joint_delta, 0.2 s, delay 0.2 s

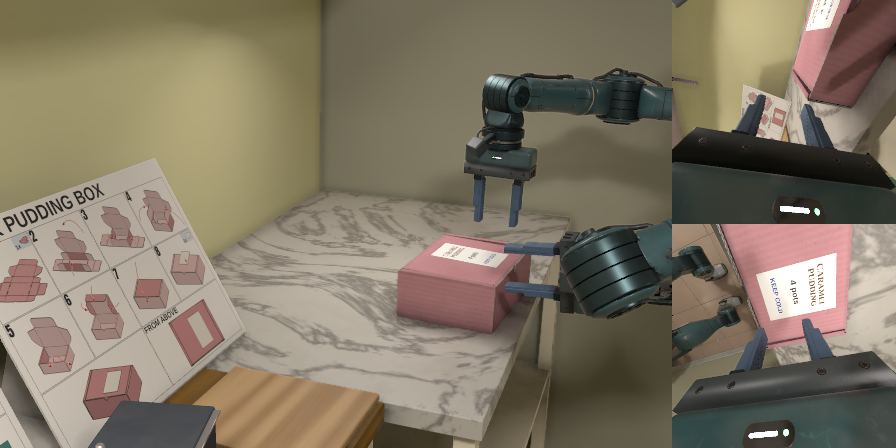R joints 89 20 -84 82 88 -95 -25, 509 -60 144, 1 0 -100, 100 -6 1, 50. L joints 71 39 -117 133 -31 -98 18, 441 117 118, 99 -7 -9, -9 -1 -100, 50. Torso joints 367. Base. Camera 223 1343 549, 37 -88 -29, -92 -39 1

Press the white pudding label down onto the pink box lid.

R526574521579534464509500 L499500499498499501502500 B500500500
